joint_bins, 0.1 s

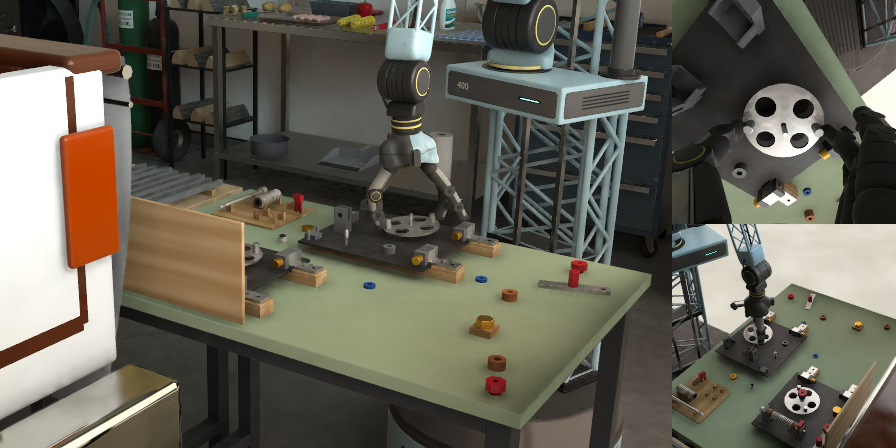R joints -12 38 6 127 -2 20 -137, 514 153 67, -10 3 -100, -90 42 10, 102, tips 0 -64 176, 30 99 175, 0 61 178, -30 99 175. Torso joints 571. Base. Camera 1804 1549 674, -59 -75 -32, -79 61 2

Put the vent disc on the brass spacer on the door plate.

128 129 128 127 128 127 128 146 128 128 128 128 128 128 128 128 128 128 128 128 128 128 128 128
